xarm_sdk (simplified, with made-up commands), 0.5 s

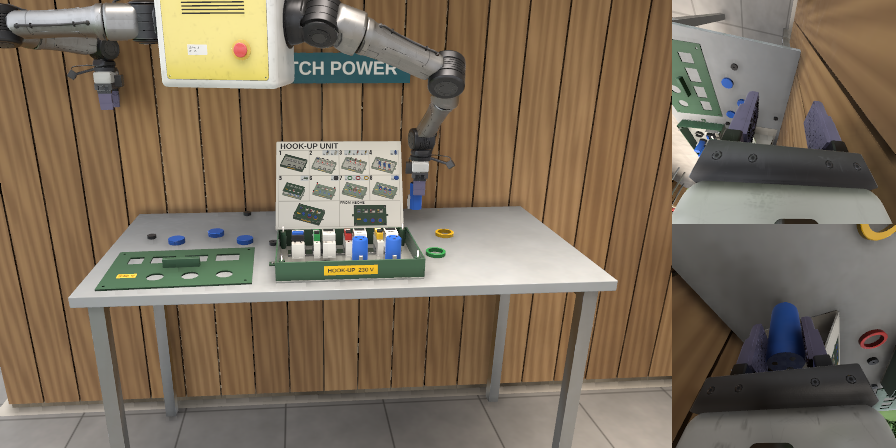R 420 -488 111, 0 0 -100, -100 -5 0, 41. L 240 501 394, 0 0 -100, 97 25 0, 58. Base. Camera -1403 -528 614, 93 17 -33, 18 -98 0
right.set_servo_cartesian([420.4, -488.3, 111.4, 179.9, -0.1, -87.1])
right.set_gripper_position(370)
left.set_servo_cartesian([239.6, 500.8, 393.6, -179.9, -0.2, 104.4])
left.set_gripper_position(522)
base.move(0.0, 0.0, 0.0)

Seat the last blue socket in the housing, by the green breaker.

right.set_servo_cartesian([392.0, -493.6, 197.0, 179.8, 0.0, -83.4])
right.set_gripper_position(284)
